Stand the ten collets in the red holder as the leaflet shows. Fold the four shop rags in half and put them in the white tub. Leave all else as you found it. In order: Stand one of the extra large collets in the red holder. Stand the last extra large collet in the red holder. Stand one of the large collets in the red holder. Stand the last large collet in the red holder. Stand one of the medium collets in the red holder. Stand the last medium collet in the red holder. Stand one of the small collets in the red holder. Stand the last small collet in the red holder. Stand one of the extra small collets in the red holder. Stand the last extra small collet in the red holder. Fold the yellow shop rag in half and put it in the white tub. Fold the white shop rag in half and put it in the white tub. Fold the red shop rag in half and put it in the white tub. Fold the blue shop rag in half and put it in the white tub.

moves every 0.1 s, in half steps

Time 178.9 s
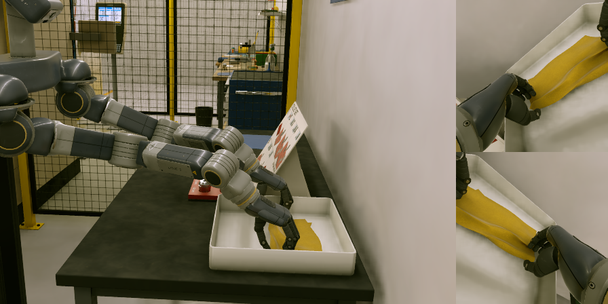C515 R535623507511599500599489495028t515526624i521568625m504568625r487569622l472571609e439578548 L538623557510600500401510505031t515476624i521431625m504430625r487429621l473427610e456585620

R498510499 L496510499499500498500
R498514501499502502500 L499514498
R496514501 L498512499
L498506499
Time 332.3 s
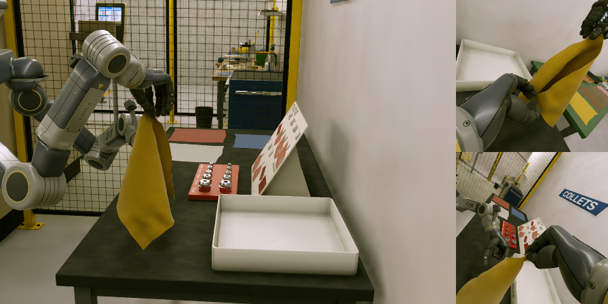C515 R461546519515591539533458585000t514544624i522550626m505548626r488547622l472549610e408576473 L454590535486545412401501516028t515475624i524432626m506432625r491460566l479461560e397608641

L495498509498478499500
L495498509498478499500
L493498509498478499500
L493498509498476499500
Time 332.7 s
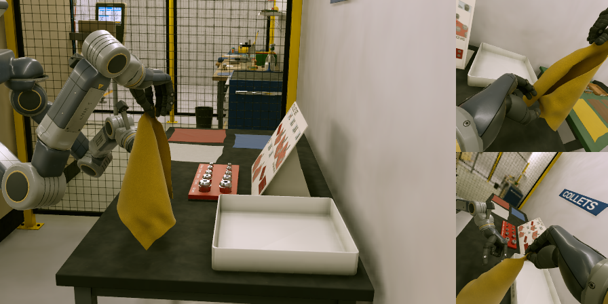C515 R461546519515591539533458585000t514544624i522550626m505548626r488547622l472549610e408576473 L454589537501543410400501499028t515475624i524432626m506432625r491460566l479461560e392613638

L493500509500476500500
L493500509498478499500
L493500509498478499500e484516483
L493502509498478499500
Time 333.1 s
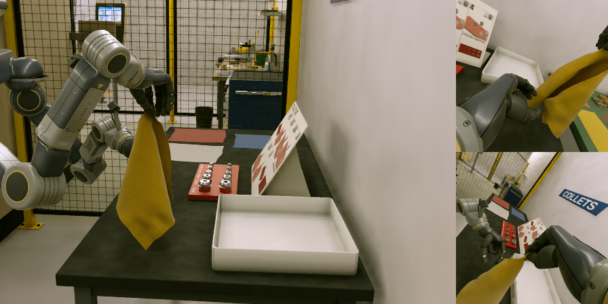C515 R461546519515591539533458585000t514544624i522550626m505548626r488547622l472549610e408575473 L454590539517542411402501482028t515475624i524432626m506432625r491460566l479461560e388618634

L492502506498478499500
L492502506498478499500
L492502506498478499500
L492504508498478499500
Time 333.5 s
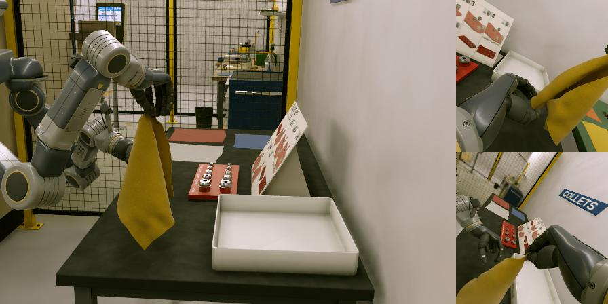C515 R461546519515591539533458585000t514544624i522550626m505548626r488547622l472549610e408575473 L453590541532541414406501465028t515475624i524432626m506432625r491460566l479461560e384621628

L492504508500478500500
L492504506500478500500
L491504504498478499500
L491504504498478499500
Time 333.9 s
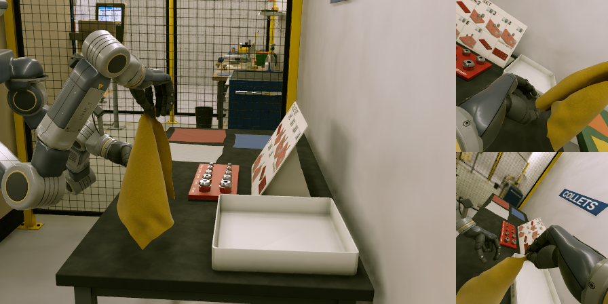C515 R461546519515591539533458585000t514544624i522550626m505548626r488547622l472549610e408575473 L452591542546540421413500450028t515475624i524432626m506432625r491460566l479461560e381623623

L491504504498478499500e505500483
L491504502498478499500e509500484
L491504502498478499500e509498482
L491504502498482499500e507498483
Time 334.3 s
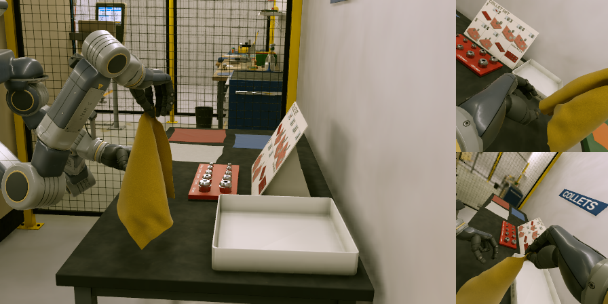C515 R461546519515591539533458585000t514544624i522550626m505548626r488547622l472549610e408575473 L451592543559539429423500436028t515475624i524432626m506432625r491460566l479461560e382624619

L493504502498486499500
L495502503500490500500
hold
L498500501500498500500
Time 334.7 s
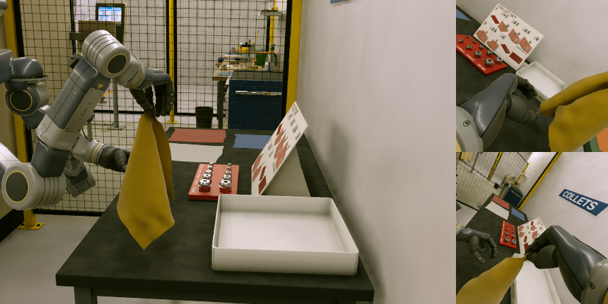C515 R461546519515591539533458585000t514544624i522550626m505548626r488547622l472549610e408576473 L451593543563539432427500432028t515475624i524432626m506432625r491460566l479461560e383623617

hold
hold
L498498501
hold
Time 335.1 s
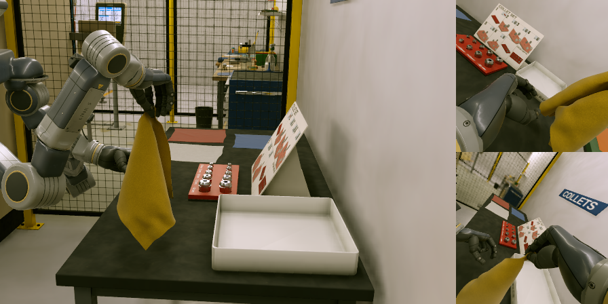C515 R461546519515591539533458585000t514544624i522550626m505548626r488547622l472549610e408576473 L451593543563538433427500432028t515475624i524432626m506432625r491460566l479461560e383623617

hold
hold
hold
hold
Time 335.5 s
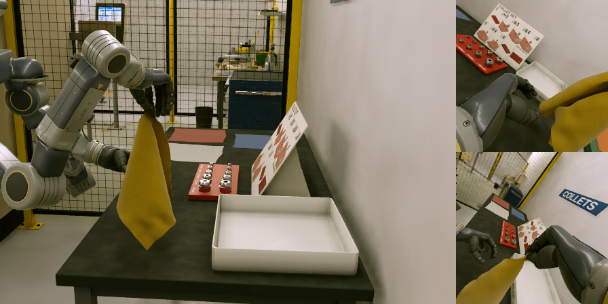C515 R461546519515591539533458585000t514544624i522550626m505548626r488547622l472549610e408576473 L451593543563538433427500432028t515475624i524432626m506432625r491460566l479461560e383623617

hold
hold
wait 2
R498496501500502500500 L498500501499500498500t500507500i500493500m500493500
R498494501500506500500
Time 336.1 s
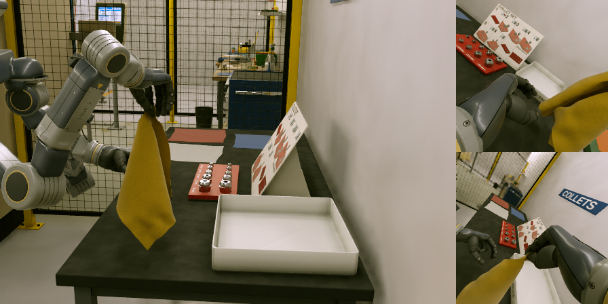C515 R461546519515591539534458584000t514544624i522550626m505548626r488547622l472549610e408575473 L451593543563538432427500432035t515478624i524428626m506429625r491460566l479461560e383624617

R497492503500508500500 L499498502499500498500
R495492503500510500500 L500498500497500495500
R496492501500512500500 L500498500497502495500
R498492501500514500500 L498498499497502495500
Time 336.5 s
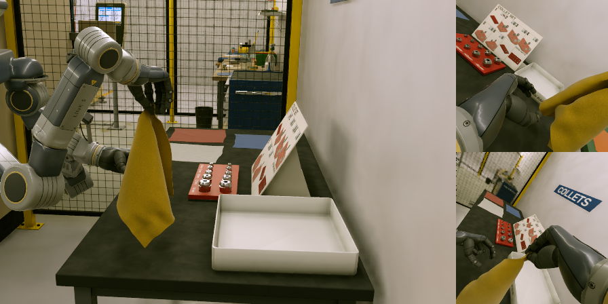C515 R461544519518591538541458581000t514544624i522550626m505548626r488547622l472549610e408576472 L451593543564535431426501432042t515481624i524425626m506425625r491460566l479461560e381624618

R497490503501512498500 L498498499496500493500
R497490503501512498500
R497490503500512500500 L500498500497502495500
R497490503500512500500 L500498500497502495500
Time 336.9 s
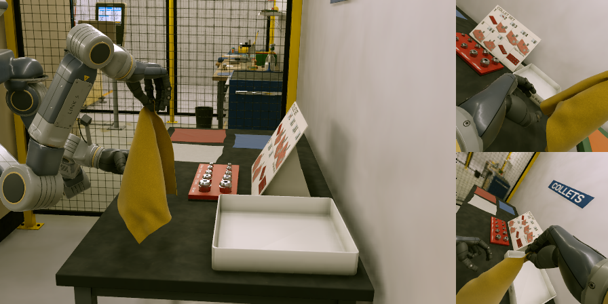C515 R461542519522591536548458577000t514544624i522551626m505547626r488547622l472549610e407576472 L452592542565530430426503433042t515482624i524425626m506425625r491460566l479461560e379625618

R498490501500512500500 L500498500495500495500
R498490501500512500500 L498498499495500495500
R497490503500514500500 L498498499497500495500
R495490503500514500500 L498498499497500495500
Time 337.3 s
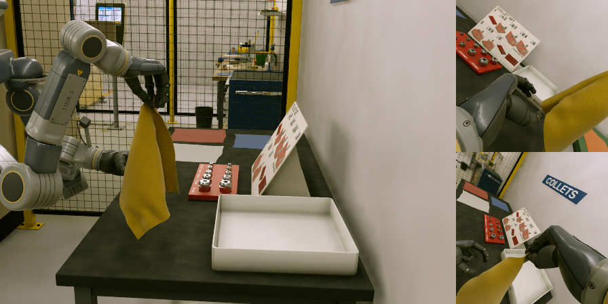C515 R461541519526591534556458571000t515544624i522551626m505547626r488547622l472549610e407575471 L452592542566526429426504433042t515482624i524425626m506425625r491460566l479461560e376626619

R496490501498512499500 L498498499497502495500
R498490501500512500500 L500498500497502495500
R497492503500512500500 L499498502498500493500
R497492503500512500500 L499498502498500493500
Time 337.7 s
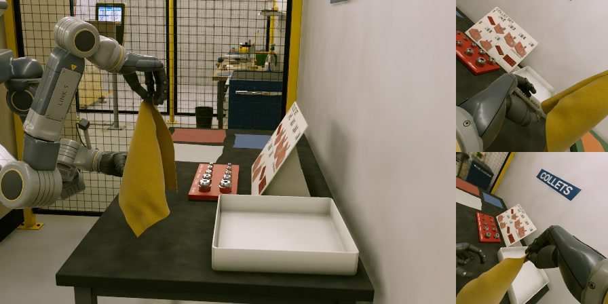C515 R461539519528591531562458566000t515544624i522551626m505547626r488547622l472549610e407574470 L452592542566522428426506433042t515482624i524425626m506425625r491460566l479461560e374627619

R497490503500512500500 L500498500495502495500
R497490503500512500500 L499500498495502495500
R498490501501514498500 L498498499497500495500
R496490501501514498500 L500498500497500495500
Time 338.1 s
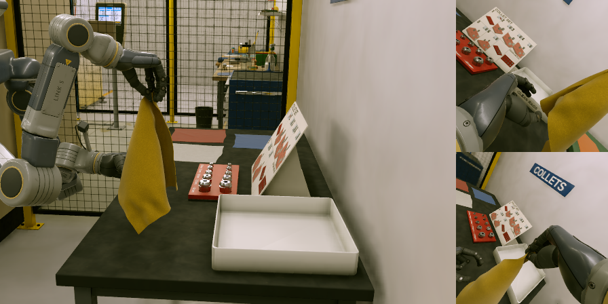C515 R461537519532590528568457559000t515544624i522551626m505547625r488547622l472549610e407573470 L452591541566518427426507434042t515482624i524425626m506425625r491460566l479461560e372628620

R498490501500512500500 L500498500497500495500
R497490503498512499500 L498498499497500495500
R497492503498512499500 L498498499497500495500
R497494503500510500500 L499498502497502495500
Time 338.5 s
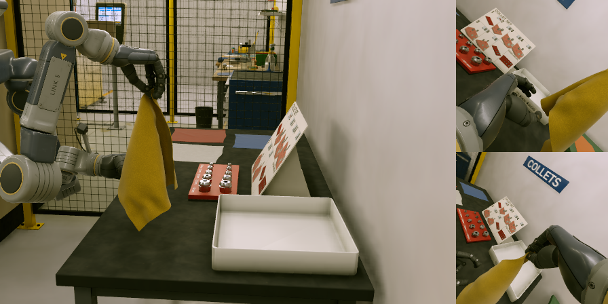C515 R461535519534591525573458553000t515544624i522551626m505547625r488547622l472549610e408571470 L453591541567514427426508434042t515482624i524425626m506425625r491460566l479461560e370628620

R497494503500508500500
R498494501500506500500 L499498502499500498500
hold
hold
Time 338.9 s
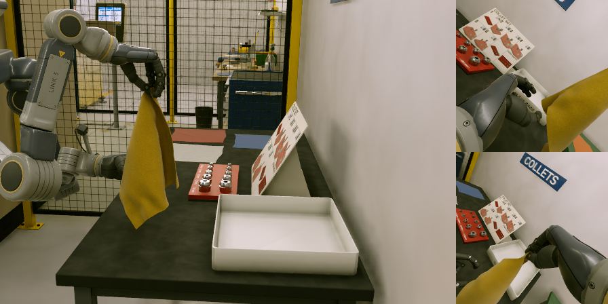C515 R461535519535591524575458551000t515544624i522552626m505547625r488547622l472549610e408570470 L453591541567512426425509434042t515482624i524425626m506425625r491460566l479461560e369628620

hold
hold
hold
hold
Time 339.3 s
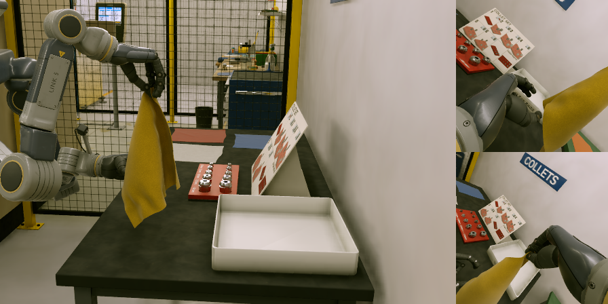C515 R461535519535591524575458551000t515544624i522552626m505547625r488547622l472549610e408570470 L453591541567512426425509434042t515482624i524425626m506425625r491460566l479461560e369628620

hold
hold
hold
hold
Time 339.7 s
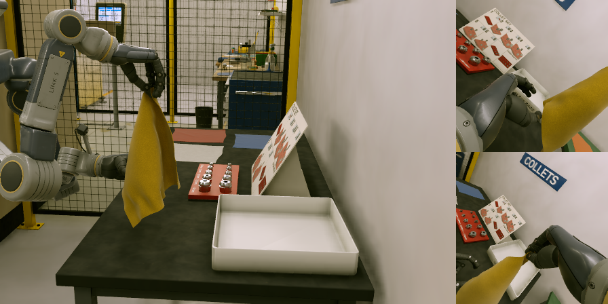C515 R461535519535591524575458551000t515544624i522552626m505547625r488547622l472549610e408570470 L453591541567512426425508434042t515482624i524425626m506425625r491460566l479461560e369628620

hold
hold
hold
hold
hold
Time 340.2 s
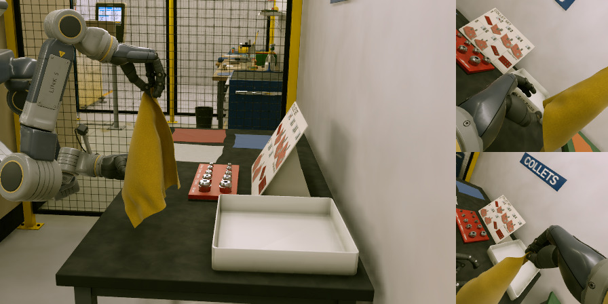C515 R461535519535591524575458551000t515544624i522552626m505547625r488547622l472549610e408570470 L453591541567512426425508434042t515482624i524425626m506425625r491460566l479461560e369628620

hold
hold
hold
hold
